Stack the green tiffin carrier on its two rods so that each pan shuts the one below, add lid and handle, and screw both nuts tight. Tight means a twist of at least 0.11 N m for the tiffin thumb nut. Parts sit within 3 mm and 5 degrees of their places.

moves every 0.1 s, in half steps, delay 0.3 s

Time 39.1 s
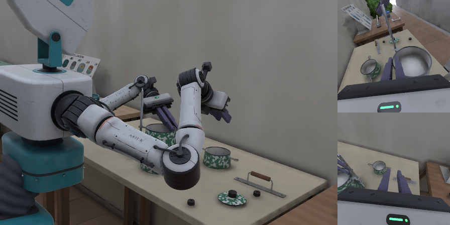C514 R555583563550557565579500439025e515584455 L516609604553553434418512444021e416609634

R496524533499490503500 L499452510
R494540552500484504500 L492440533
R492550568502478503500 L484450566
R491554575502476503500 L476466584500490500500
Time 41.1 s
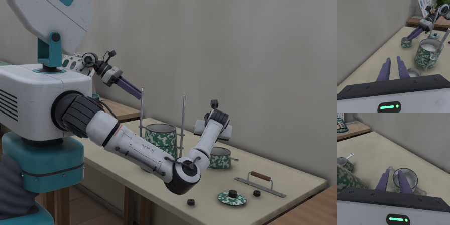C514 R548622616498557582599512494032e518608496 L478588657584554496493504400024e377611651

L439490553498464504500
L439490553499464503500
L439490553498464501500
L439490550497464502500e476490503
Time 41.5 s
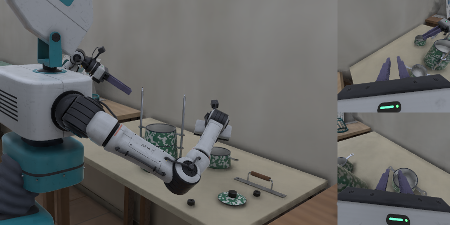C514 R548622616498557582599512494032e518608496 L462586670581555521524501403024e365610652

L442492547497468502500e480490502
L455494534499476503500e483490503
L480498517
hold
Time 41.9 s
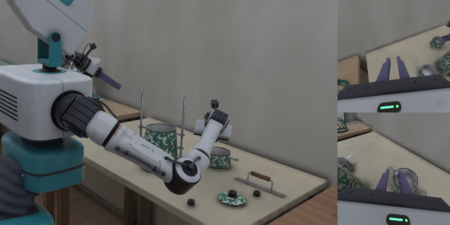C514 R548622616499557582599512494032e518608496 L450584680573556538547500412024e360608652

hold
hold
hold
hold
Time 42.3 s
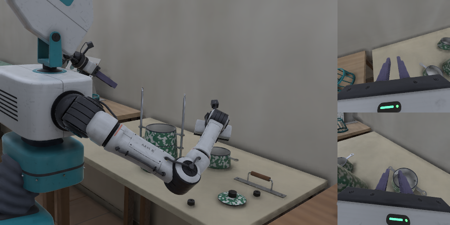C514 R548622616499557582599512494032e518608496 L446583683569557544553501415024e357607652

hold
R501516509
R500534519
R499544522 L500500500
R500544516
R500538512
R501530506
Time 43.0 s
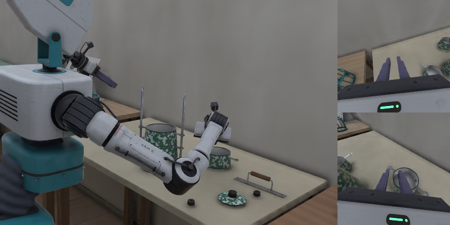C514 R548626618498557582599512494032e518609498 L446583683569557544553501415024e358607652

R499516503
hold
R500500500
R500500500500500500468
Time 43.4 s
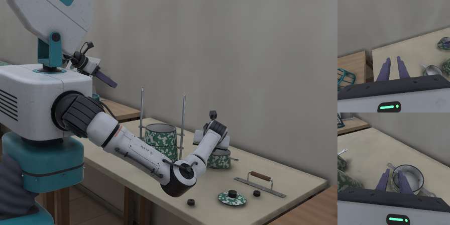C514 R549634621498557582599512494032e516612500 L446583683569557544553501415024e358607652

hold
hold
hold
hold
hold
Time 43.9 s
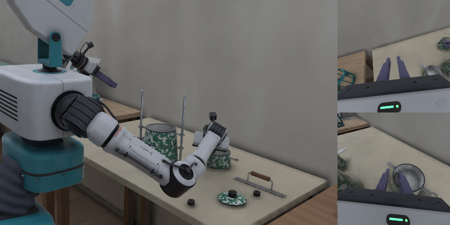C514 R548635621498557582599512494013e516612500 L446583683569557544553501415024e358607652

R500496500
R500482500
R501464502
R500446500
R500432500
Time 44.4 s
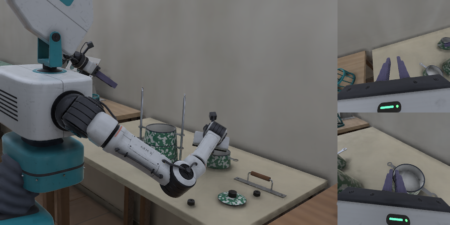C514 R548633621498557582599512494009e516611500 L446583683569557544553501415024e358607652

R502432499
R502444499
R500466500
hold
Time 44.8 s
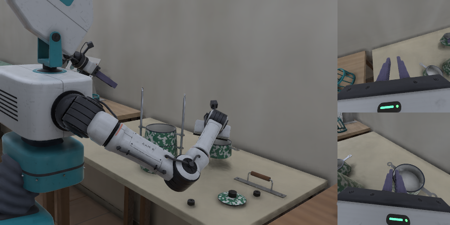C514 R549620621498557582599512494009e519606501 L446583683569557544553501415024e358607652

hold
hold
hold
hold
hold
